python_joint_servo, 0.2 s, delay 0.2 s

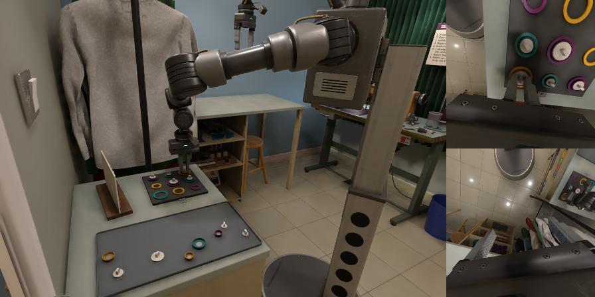R joints 153 -4 -135 100 -27 54 -160, 456 -25 489, 0 0 -100, 0 100 0, 110. L joints 74 36 -103 84 -66 -11 100, 523 304 33, 0 0 -100, 60 80 0, 14. Torso joints 898. Base. Camera -74 1021 504, 47 -80 -38, -85 -52 3
right.servo_j([2.674, -0.077, -2.363, 1.750, -0.475, 0.944, -2.793])
right.gripper.move(0.110)
left.servo_j([1.288, 0.631, -1.801, 1.463, -1.152, -0.185, 1.743])
left.gripper.move(0.014)
torso.move(0.898)
base.move(0.000, 0.000, 0.000)

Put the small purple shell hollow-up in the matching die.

right.servo_j([2.673, -0.077, -2.362, 1.751, -0.475, 0.943, -2.792])
left.servo_j([1.310, 0.648, -1.790, 1.500, -1.180, -0.181, 1.764])
left.gripper.move(0.034)
